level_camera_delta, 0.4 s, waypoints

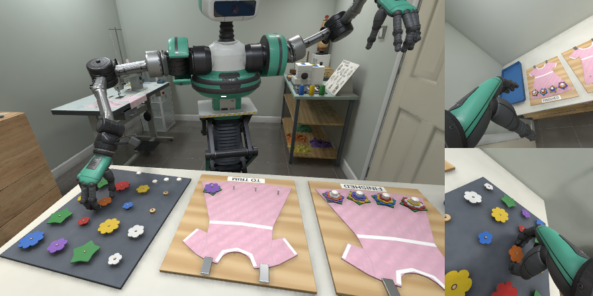R -376 438 535, -1 100 -3, -33 -3 -94, 44, tips 15 17 124, 23 76 125, 6 76 125, -10 40 67, -21 39 60. L 462 43 702, 0 100 0, -13 0 99, 96, tips 15 12 123, 21 -106 124, 4 -106 125, -13 -107 122, -28 -104 102. Base. Camera 1264, -1 45 89, 100 3 0

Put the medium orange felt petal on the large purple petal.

R501500501501500499487t500505500i500492500m500492500r500500499l500500500 L501500500500500500500 B500500500
